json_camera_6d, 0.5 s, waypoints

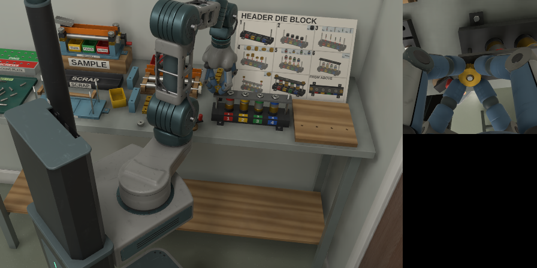R 55 -157 1478, -3 76 65, 52 56 -64, 22, tips 0 -20 156, 20 0 157, 0 20 157, -20 0 156. Base. Camera 963, 3 -76 -65
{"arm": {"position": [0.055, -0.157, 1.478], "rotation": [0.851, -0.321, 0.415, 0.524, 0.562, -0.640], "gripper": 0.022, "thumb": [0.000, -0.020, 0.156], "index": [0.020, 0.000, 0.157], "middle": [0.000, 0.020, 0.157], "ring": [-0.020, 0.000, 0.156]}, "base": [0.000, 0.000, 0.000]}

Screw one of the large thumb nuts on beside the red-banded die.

{"arm": {"position": [0.056, -0.158, 1.478], "rotation": [0.998, -0.017, 0.056, 0.053, 0.651, -0.757], "gripper": 0.027, "thumb": [0.000, -0.023, 0.156], "index": [0.023, 0.000, 0.157], "middle": [0.000, 0.023, 0.157], "ring": [-0.023, 0.000, 0.156]}, "base": [0.000, 0.000, 0.000]}
